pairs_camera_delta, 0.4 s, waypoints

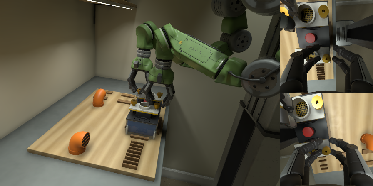R -5 -15 852, -13 95 28, -94 -21 27, 16, tips 18 -16 147, 18 16 147, -18 17 147, -18 -19 147. L 73 32 753, -7 86 51, 96 20 -21, 33, tips 19 25 147, 18 -25 147, -18 -24 147, -18 25 147. Base. Camera 473, 10 -92 -39

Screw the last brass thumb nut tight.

R: position x=-2 y=+0 z=-2 rotation rx=-0.3 ry=+6.0 rz=+2.6 grip=+1 thumb thumb_x=+0 thumb_y=+0 thumb_z=+0 index index_x=+0 index_y=+0 index_z=+0 middle middle_x=+0 middle_y=-8 middle_z=-4 ring ring_x=+0 ring_y=+12 ring_z=-4 | L: position x=-1 y=+0 z=+0 rotation rx=+0.1 ry=-4.8 rz=-2.2 grip=+1 thumb thumb_x=+0 thumb_y=+0 thumb_z=+0 index index_x=+0 index_y=+0 index_z=+0 middle middle_x=+0 middle_y=+0 middle_z=+0 ring ring_x=+0 ring_y=+0 ring_z=+0 | base forward=+1 left=+0 turn_left=+0.0
